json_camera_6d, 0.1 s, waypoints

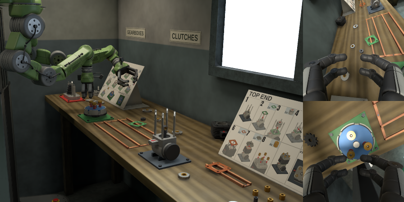R -358 -15 1927, 0 98 22, 6 21 -97, 28, tips 18 -22 131, 18 22 131, -18 21 130, -18 -22 130. L -114 -105 1972, 55 74 -39, -83 42 -38, 28, tips 18 22 130, 18 -22 130, -18 -22 131, -18 22 130. Base. Camera 548, 1 -97 -23
{"right": {"position": [-0.358, -0.015, 1.927], "rotation": [0.998, -0.014, 0.059, 0.060, 0.215, -0.975], "gripper": 0.028, "thumb": [0.018, -0.022, 0.131], "index": [0.018, 0.022, 0.131], "middle": [-0.018, 0.021, 0.130], "ring": [-0.018, -0.022, 0.130]}, "left": {"position": [-0.114, -0.105, 1.972], "rotation": [0.116, -0.530, -0.840, -0.827, 0.416, -0.377], "gripper": 0.028, "thumb": [0.018, 0.022, 0.130], "index": [0.018, -0.022, 0.130], "middle": [-0.018, -0.022, 0.131], "ring": [-0.018, 0.022, 0.130]}, "base": [0.000, 0.000, 0.000]}

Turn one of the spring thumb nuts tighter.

{"right": {"position": [-0.362, -0.015, 1.935], "rotation": [0.998, -0.005, 0.058, 0.057, 0.227, -0.972], "gripper": 0.028, "thumb": [0.018, -0.022, 0.130], "index": [0.018, 0.022, 0.131], "middle": [-0.018, 0.022, 0.130], "ring": [-0.018, -0.021, 0.130]}, "left": {"position": [-0.099, -0.113, 1.980], "rotation": [0.302, -0.674, -0.674, -0.755, 0.263, -0.601], "gripper": 0.028, "thumb": [0.018, 0.023, 0.130], "index": [0.018, -0.022, 0.130], "middle": [-0.018, -0.021, 0.130], "ring": [-0.018, 0.021, 0.130]}, "base": [0.000, 0.000, 0.000]}
